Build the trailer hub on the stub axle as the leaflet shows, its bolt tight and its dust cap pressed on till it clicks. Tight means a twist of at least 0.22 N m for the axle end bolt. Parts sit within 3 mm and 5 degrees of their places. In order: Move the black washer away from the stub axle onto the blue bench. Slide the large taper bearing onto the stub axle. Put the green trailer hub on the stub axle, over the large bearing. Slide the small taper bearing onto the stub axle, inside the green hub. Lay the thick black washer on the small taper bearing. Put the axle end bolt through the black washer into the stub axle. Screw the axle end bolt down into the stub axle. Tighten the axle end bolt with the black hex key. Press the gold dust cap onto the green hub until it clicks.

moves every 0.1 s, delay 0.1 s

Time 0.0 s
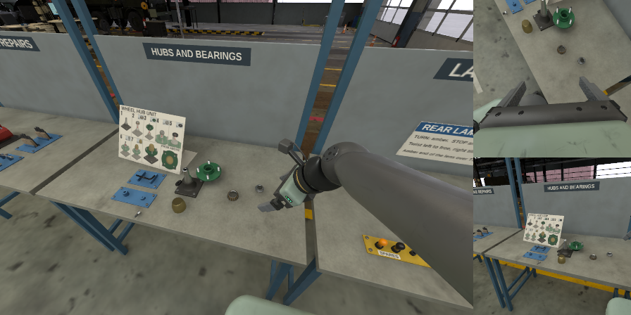C542 R526604327462585538561493579110e545527219

hold
B500500504
B500500514
B500500528
B500500542
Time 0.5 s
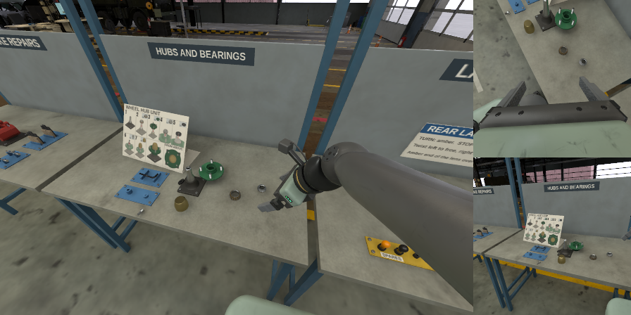C542 R526604327462585538561493579110e545527219

B500500553
B500500561
B500500567
B500500571
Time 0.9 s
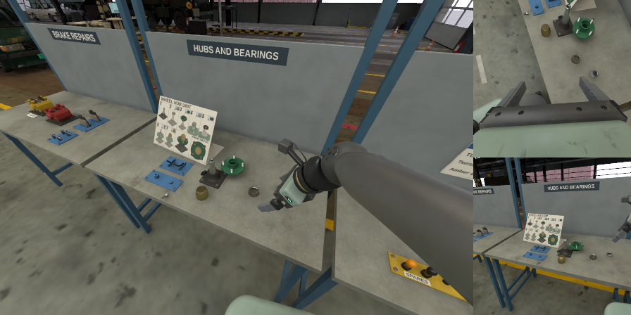C542 R526604327462585538561493579110e545527219

B500500571
B500500568
B500500563
B500500555
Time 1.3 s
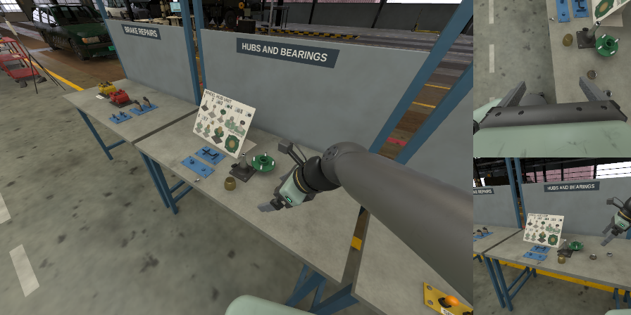C542 R526604327462585538561493579110e545527219

B500500544
B500500531
B500500518
hold
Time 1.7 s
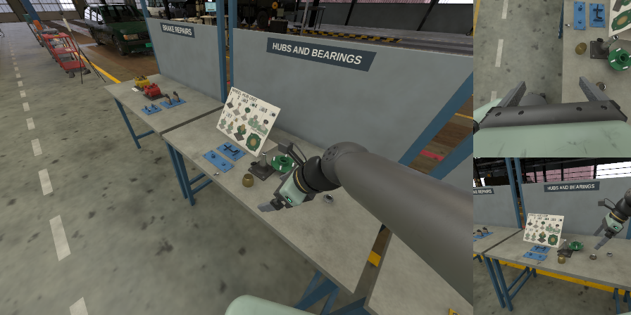C542 R526604327462585538561493579110e545527219

hold
hold
hold
R500497510499502499460
R499494521497504498460
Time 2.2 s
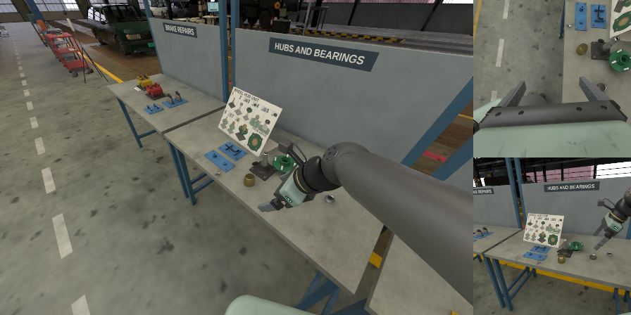C542 R526603328462585538562493578109e545526221

R498499536496506496460
R498505547496508495482
R498510552496508496500
R498512552496507496500
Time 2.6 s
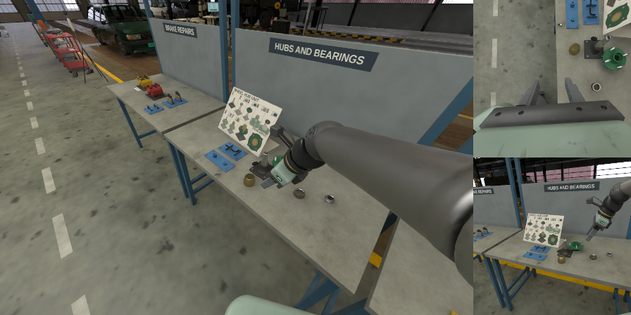C542 R525604345471589535569493572052e543523242

R498513552497507496500
R497514552497508496500
R497514551497508496500
R497515551498507495500
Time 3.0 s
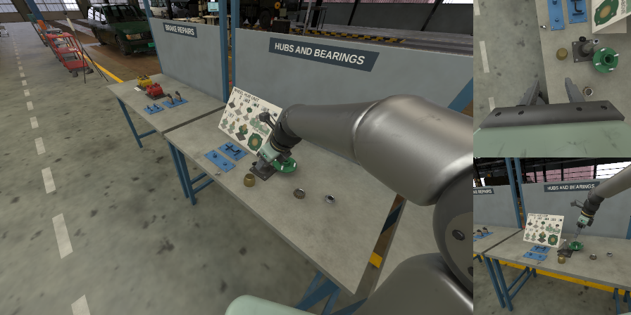C542 R524609365480592533575493565052e543524261

R498516551498507495500
R498517551498508496500
R498519550498508496500
R498521548498508495500
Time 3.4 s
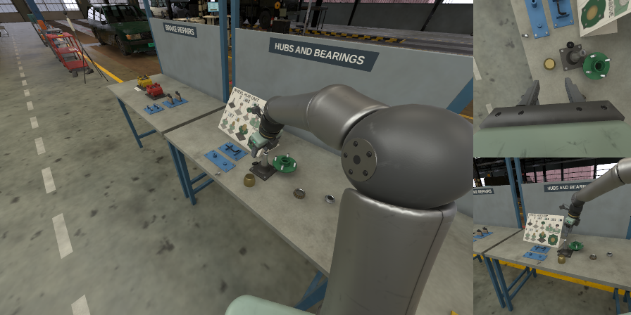C542 R523617391491595530583490555052e539534291

R499524547499508495500
R500528546499508495500
R501531543498509494500
R500534540499509494500
